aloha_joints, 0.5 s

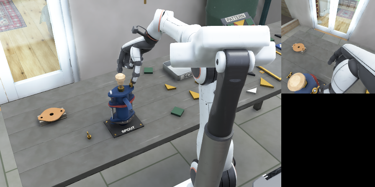R joints 13 13 91 11 74 -41, 633 17 204, -26 40 -88, 97 12 -23, 55, tips 17 13 176, 21 116 178, 9 62 105, -14 57 94, -30 55 84. Torso joints 405. Base. Camera -330 465 944, 69 -37 -62, -48 -88 0
[0.235, 0.220, 1.584, 0.201, 1.286, -0.723, 0.41, 0.017, 0.013, 0.176, 0.021, 0.116, 0.178, 0.009, 0.062, 0.105, -0.014, 0.057, 0.094, -0.030, 0.055, 0.084, 0.405, 0.000, 0.000, 0.000]

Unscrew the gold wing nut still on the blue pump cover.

[0.179, 0.159, 1.662, 0.214, 1.227, -0.659, 0.35, 0.023, 0.019, 0.177, 0.021, 0.116, 0.178, 0.009, 0.062, 0.105, -0.014, 0.057, 0.093, -0.030, 0.055, 0.084, 0.405, 0.000, 0.000, 0.000]
